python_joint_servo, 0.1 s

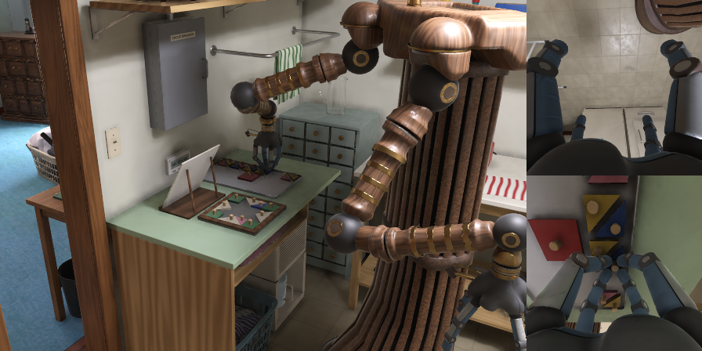R joints 20 70 112 94 -67 -71 55, 281 -765 38, 0 0 -100, -100 -4 0, 21, tips 0 -20 179, 21 0 179, 0 20 179, -20 0 179. L joints 10 38 103 129 -41 -113 -45, 80 622 137, 0 0 -100, 0 -100 0, 195, tips 0 110 179, 110 0 179, 0 -110 179, -110 0 179. Torso joints 565. Base. Camera 823 1430 959, -21 -89 -39, -97 23 1
right.servo_j([0.358, 1.218, 1.963, 1.640, -1.169, -1.232, 0.966])
right.gripper.move(0.021)
right.move_thumb(0.000, -0.020, 0.179)
right.move_index(0.021, 0.000, 0.179)
right.move_middle(0.000, 0.020, 0.179)
right.move_ring(-0.020, 0.000, 0.179)
left.servo_j([0.174, 0.661, 1.799, 2.260, -0.710, -1.979, -0.787])
left.gripper.move(0.195)
left.move_thumb(0.000, 0.110, 0.179)
left.move_index(0.110, 0.000, 0.179)
left.move_middle(0.000, -0.110, 0.179)
left.move_ring(-0.110, 0.000, 0.179)
torso.move(0.565)
base.move(0.000, 0.000, 0.000)

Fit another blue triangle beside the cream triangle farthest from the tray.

right.servo_j([0.359, 1.211, 1.967, 1.635, -1.161, -1.226, 0.966])
right.gripper.move(0.011)
right.move_thumb(0.000, -0.015, 0.179)
right.move_index(0.016, 0.000, 0.179)
right.move_middle(0.000, 0.014, 0.179)
right.move_ring(-0.014, 0.000, 0.179)
